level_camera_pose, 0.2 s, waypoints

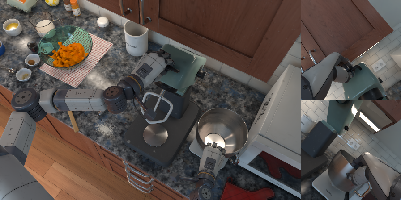R 234 1067 360, 25 80 54, 27 -60 76, 2, tips 16 36 124, 20 57 125, 4 50 124, -12 48 121, -28 62 109. L 62 743 524, 50 67 55, -45 74 -50, 0, tips 15 -42 123, 21 -53 124, 4 -50 123, -12 -56 120, -27 -52 109. Camera 1235, 0 88 48, 100 0 0
R559767340525580554527440576002t500500500i500500500m500500500r500500500l500500500 L515686381550567555455574450000t500500500i500500500m500500500r500500500l500500500

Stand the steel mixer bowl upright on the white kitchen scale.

R558768340528578555525438575000t499527488i500485494m500496498r501496498l500498500 L515684381550567555455574450000t500480491i499506498m500501500l500500499
